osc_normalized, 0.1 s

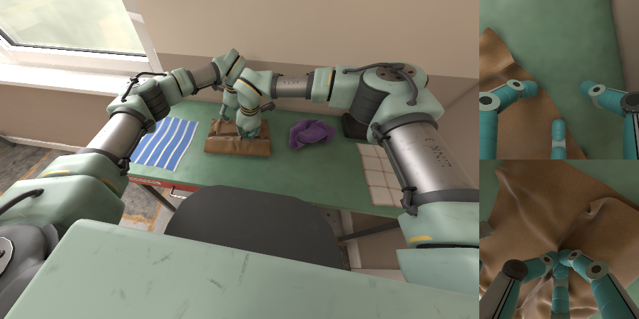R 539 58 770, 20 3 -98, -97 -12 -20, 0, tips 0 -7 147, 7 3 149, -2 4 148. L 655 133 760, 18 3 -98, 97 16 18, 56, tips 0 36 147, 31 -18 146, -31 -18 146. Base. Head 10 56. Camera 97 13 1248, 55 10 -83, 17 -99 0

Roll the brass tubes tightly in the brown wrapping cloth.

[0.000, 0.000, 0.000, 0.000, 0.000, 0.000, 0.26, 0.000, 0.000, 0.000, 0.000, 0.000, 0.000, 0.000, 0.000, 0.000, 0.000, 0.000, 0.000, 0.000, 0.000, 0.000, 0.21, 0.000, 0.000, 0.000, 0.000, 0.000, 0.000, 0.000, 0.000, 0.000, 0.000, 0.000, 0.000, 0.000, 0.000]
